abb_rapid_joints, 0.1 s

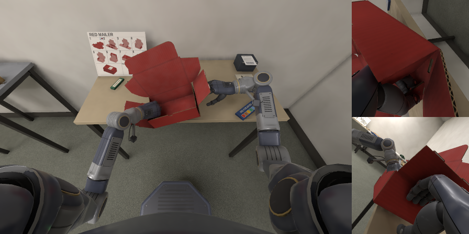R joints 38 46 -35 71 101 -98 -73, 497 -135 882, 1 59 -81, -1 81 59, 48, tips 15 14 125, 21 76 125, 4 77 125, -13 81 121, -28 83 109. L joints 64 17 -74 108 42 -55 -91, 525 114 791, 79 7 -61, -9 100 -1, 0, tips 17 -37 124, 25 -52 125, 6 -47 122, -10 -43 56, -22 -42 51. Torso joints 468. Base. Head 0 55. Camera 102 -1 1319, 57 0 -82, 0 -100 0
T_ROB_R: MoveAbsJ [37.9,45.7,-35.2,71.4,100.6,-97.6,-73.3], vmax, fine, tool0;
T_ROB_R: g_MoveTo 47.9;
T_ROB_R: Set_thumb [15.1,13.7,124.6];
T_ROB_R: Set_index [20.7,75.8,124.6];
T_ROB_R: Set_middle [3.9,77.4,124.6];
T_ROB_R: Set_ring [-12.6,80.6,121.5];
T_ROB_R: Set_little [-27.8,82.9,108.9];
T_ROB_L: MoveAbsJ [64.3,17.1,-73.9,107.6,42.2,-54.6,-91.1], vmax, fine, tool0;
T_ROB_L: g_MoveTo 0.0;
T_ROB_L: Set_thumb [17.0,-37.0,124.5];
T_ROB_L: Set_index [25.1,-51.6,124.7];
T_ROB_L: Set_middle [5.6,-46.6,122.4];
T_ROB_L: Set_ring [-10.0,-43.3,55.8];
T_ROB_L: Set_little [-22.2,-42.0,51.1];
Set_torso [468.2];
Set_base [0.0,0.0,0.0];
Set_head [-0.1,55.1];

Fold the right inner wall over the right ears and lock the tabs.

T_ROB_R: MoveAbsJ [35.2,47.2,-40.1,72.1,94.6,-95.9,-71.0], vmax, fine, tool0;
T_ROB_R: g_MoveTo 52.5;
T_ROB_R: Set_thumb [15.2,13.5,124.6];
T_ROB_R: Set_index [20.9,80.6,125.8];
T_ROB_R: Set_middle [3.9,82.5,125.6];
T_ROB_R: Set_ring [-12.6,80.4,121.5];
T_ROB_R: Set_little [-27.0,83.3,108.9];
T_ROB_L: MoveAbsJ [63.2,17.4,-74.1,106.6,41.3,-54.3,-90.2], vmax, fine, tool0;
T_ROB_L: g_MoveTo 0.4;
T_ROB_L: Set_thumb [21.0,-78.0,101.5];
T_ROB_L: Set_index [19.1,-34.6,115.7];
T_ROB_L: Set_middle [4.6,-34.6,114.4];
T_ROB_L: Set_ring [-10.1,-43.5,55.7];
T_ROB_L: Set_little [-21.8,-42.1,51.2];
Set_base [0.0,-0.1,0.0];
